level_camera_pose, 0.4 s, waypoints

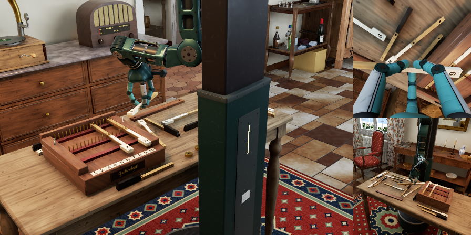R -145 545 1393, 3 100 -2, -70 1 -72, 15, tips 0 -16 152, 10 6 153, -17 10 153. Base. Camera 680, -1 40 92, 100 3 0
R464636598503600498430501428015t500500500i500500500m500500500 B500500500

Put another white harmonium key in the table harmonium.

R455635580503600500469501405000i498498499m504497498
